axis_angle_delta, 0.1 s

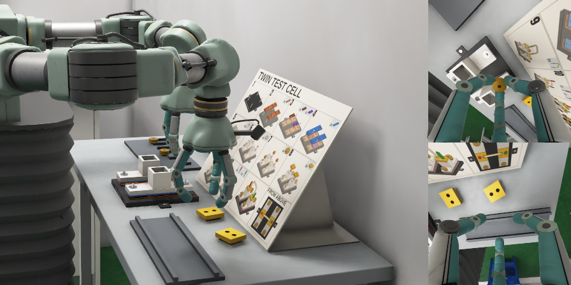R 411 -380 100, 0 0 -100, -61 -79 -1, 55, tips 0 -35 146, 31 17 147, -31 18 147. L 447 -87 99, 0 1 -100, 99 -11 0, 20, tips 0 17 147, 16 -9 147, -16 -9 146. Base. Camera 10 -1537 535, 32 91 -27, 95 -32 4

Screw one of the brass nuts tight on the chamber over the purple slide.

right position: 0.0 0.0 0.0; gripper: 5.5; thumb: 0.0 0.0 0.0; index: 0.0 0.0 0.0; middle: 0.0 0.0 0.0
left position: 0.0 -3.7 -1.2; rotation: -0.05 -0.03 1.00 6.5; gripper: 0.5; thumb: 0.0 -1.0 -0.4; index: -1.2 0.8 -0.6; middle: 1.2 0.6 -0.5
base: 0.0 0.0 0.0
